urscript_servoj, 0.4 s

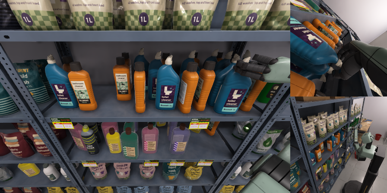R joints 62 76 63 109 -104 -130, 578 -407 1382, 97 25 4, -25 97 0, 53, tips 20 22 149, 31 96 150, 8 91 149, -13 49 79. Torso joints 509. Base. Head 0 31. Camera 120 0 1513, 85 0 -52, 0 -100 0
servoj([1.0882, 1.3199, 1.1006, 1.9110, -1.8118, -2.2681])
rq_move(139)
set_thumb([0.020, 0.022, 0.149])
set_index([0.031, 0.096, 0.150])
set_middle([0.008, 0.091, 0.149])
set_ring([-0.013, 0.049, 0.079])
set_torso([0.509])
set_base([0.000, 0.000, 0.0000])
set_head([-0.0003, 0.5495])

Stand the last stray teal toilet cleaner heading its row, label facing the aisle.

servoj([1.0872, 1.3136, 1.1183, 1.9122, -1.8076, -2.2570])
set_thumb([0.020, 0.020, 0.149])
set_index([0.031, 0.091, 0.150])
set_middle([0.008, 0.092, 0.150])
